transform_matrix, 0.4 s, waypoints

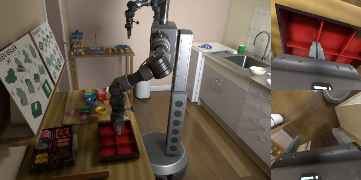R 364 -483 348, 0 0 -100, 0 100 0, 110. L 266 634 30, 0 0 -100, -30 96 0, 3. Base. Camera 79 1567 753, 9 -90 -43, -99 -11 2
right matrix: -1.000 0.000 0.000 0.364 0.000 1.000 0.000 -0.483 0.000 0.000 -1.000 0.348; gripper: 0.110
left matrix: -0.955 -0.295 0.003 0.266 -0.295 0.955 -0.001 0.634 -0.003 -0.002 -1.000 0.030; gripper: 0.003
base: 0.000 0.000 0.000

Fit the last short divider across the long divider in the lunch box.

right matrix: -1.000 0.000 0.000 0.365 0.000 1.000 0.000 -0.483 0.000 0.000 -1.000 0.348
left matrix: -0.955 -0.295 0.003 0.266 -0.295 0.955 -0.001 0.634 -0.003 -0.002 -1.000 0.027; gripper: 0.015
